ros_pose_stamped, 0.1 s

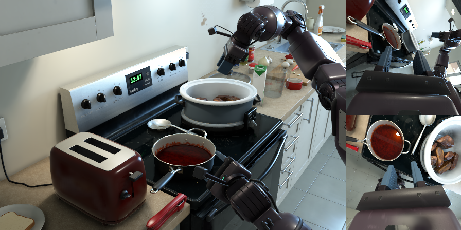R 478 -380 360, 44 -20 -88, -21 -97 12, 36. L 616 55 240, 21 -98 -8, -64 -20 74, 52. Camera 845 840 778, -14 -89 -43, -99 15 0
right_pose: {position: {x: 0.4775, y: -0.3801, z: 0.3598}, orientation: {x: 0.965, y: -0.088, z: 0.233, w: 0.081}}
right_gripper: {position: 0.0359}
left_pose: {position: {x: 0.6155, y: 0.0552, z: 0.2395}, orientation: {x: 0.710, y: -0.190, z: 0.308, w: 0.605}}
left_gripper: {position: 0.0520}

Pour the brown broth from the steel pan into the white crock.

right_pose: {position: {x: 0.4947, y: -0.3857, z: 0.3282}, orientation: {x: 0.969, y: -0.128, z: 0.184, w: 0.103}}
right_gripper: {position: 0.0309}
left_pose: {position: {x: 0.6348, y: 0.0503, z: 0.2147}, orientation: {x: 0.730, y: -0.118, z: 0.279, w: 0.613}}
left_gripper: {position: 0.0480}
